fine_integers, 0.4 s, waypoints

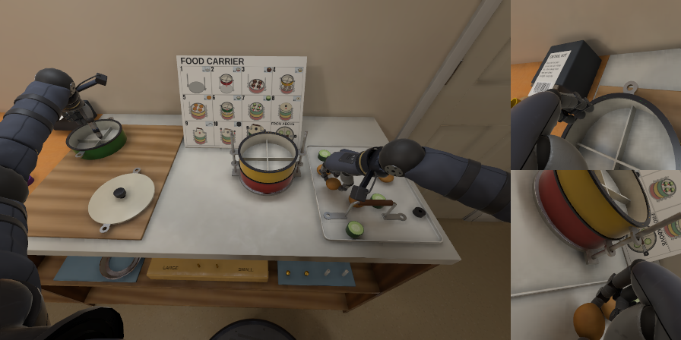R 548 -124 905, 18 -12 -98, 56 83 0, 20, tips 15 22 124, 16 69 125, 6 44 68, -10 40 61, -21 40 55. L 596 689 940, 0 0 -100, -55 -83 0, 96, tips 15 15 121, 21 -109 122, 4 -109 124, -12 -110 120, -28 -107 100. Base. Head 12 48. Camera 128 16 1382, 66 14 -74, 21 -98 0
54827,-12431,90534,8640,28028,-902,2017,1505,2157,12389,1565,6946,12491,646,4402,6835,-956,4004,6080,-2101,3964,5495,59589,68875,94024,30068,-9102,4,9600,1514,1505,12121,2078,-10875,12231,411,-10945,12376,-1236,-11025,12015,-2804,-10692,9982,0,0,0,2098,8364

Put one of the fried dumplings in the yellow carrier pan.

54895,-12353,99700,8675,28149,-869,517,1510,2836,12282,1567,6217,12352,648,4406,6345,-951,4098,5736,-2113,4061,5230,59574,68882,94030,30031,-8908,86,9600,1523,1512,12119,2075,-10891,12225,413,-10922,12410,-1239,-11022,12019,-2813,-10693,9981,0,0,-2,2053,8361
